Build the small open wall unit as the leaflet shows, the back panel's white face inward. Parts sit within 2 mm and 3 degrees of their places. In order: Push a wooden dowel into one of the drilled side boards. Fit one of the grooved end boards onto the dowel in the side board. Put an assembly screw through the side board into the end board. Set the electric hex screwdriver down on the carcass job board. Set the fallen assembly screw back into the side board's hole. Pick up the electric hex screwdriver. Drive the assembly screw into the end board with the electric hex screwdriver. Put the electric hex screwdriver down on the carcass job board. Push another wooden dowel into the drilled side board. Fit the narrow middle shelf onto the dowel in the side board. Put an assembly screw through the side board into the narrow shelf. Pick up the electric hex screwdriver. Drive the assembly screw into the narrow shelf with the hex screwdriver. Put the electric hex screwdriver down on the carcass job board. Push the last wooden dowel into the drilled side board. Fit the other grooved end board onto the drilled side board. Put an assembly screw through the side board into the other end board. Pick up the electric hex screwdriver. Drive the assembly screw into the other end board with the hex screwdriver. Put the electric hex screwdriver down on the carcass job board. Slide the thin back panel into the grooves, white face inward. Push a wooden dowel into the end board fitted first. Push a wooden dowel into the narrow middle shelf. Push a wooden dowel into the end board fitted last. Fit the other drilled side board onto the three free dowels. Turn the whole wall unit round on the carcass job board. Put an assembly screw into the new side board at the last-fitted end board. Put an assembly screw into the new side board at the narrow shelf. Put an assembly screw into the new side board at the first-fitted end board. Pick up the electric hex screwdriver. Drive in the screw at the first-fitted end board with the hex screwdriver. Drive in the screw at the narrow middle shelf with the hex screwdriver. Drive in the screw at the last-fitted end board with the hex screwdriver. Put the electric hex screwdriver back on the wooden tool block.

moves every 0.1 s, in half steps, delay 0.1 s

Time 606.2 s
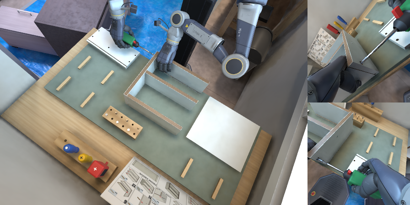C570 R479684398545587519453541421036t515519625i521569625m504569625r487569622l472568610e435622483 L523695370514598489557501582010t505469623i521445625m504445624r487445621l472445609e584644343

hold
hold
R505500496
hold
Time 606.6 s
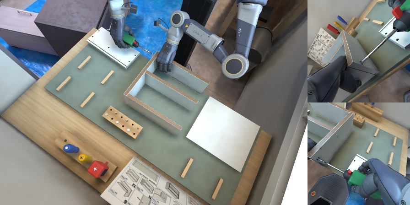C570 R480684398545587518454541421036t515519625i521569625m504569625r487569622l472567610e435622483 L523695370514598489557501582010t505470623i522445625m504445624r487445621l472445609e584644343

hold
hold
hold
hold
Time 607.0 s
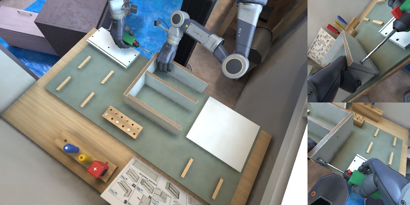C570 R480684398545587518453540421036t515519625i520569625m504569625r487569622l472567610e435622483 L523695370514598489557501582010t505470623i522445625m504445624r487445621l472445609e584644343

hold
R505502496
hold
hold
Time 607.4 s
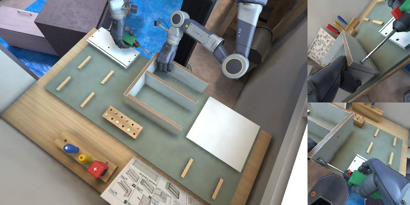C570 R480684398545587518453540421036t515519625i520569625m504569625r487569622l472567610e435622483 L523696370514598489557501582010t505470623i522445625m504445624r487445621l472445609e584644343

hold
hold
hold
R505500496
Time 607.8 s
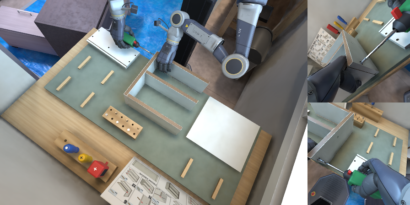C570 R480684398545587518453540421036t515519625i520569625m504569625r487569622l472567610e435622483 L523695370514598489557501582010t505470623i522445625m504445624r487445621l472445609e584644343

hold
hold
R505502496
hold
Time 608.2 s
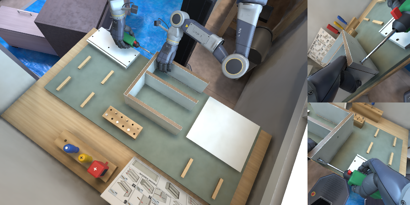C570 R480684398545588518453540421036t515519625i520569625m504569625r487569621l472567610e435622483 L523695370514598489557501582010t505470623i522445625m504445624r487445621l472445609e584644343

Rr500495499l500496499
hold
hold
hold
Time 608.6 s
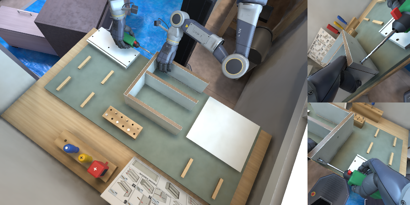C570 R480684397545588518453540421036t515518625i520569625m503569625r487569622l471567609e435622483 L523695370514598489557501582010t505470623i522445625m504445624r487445621l472445609e584644343

hold
hold
hold
hold
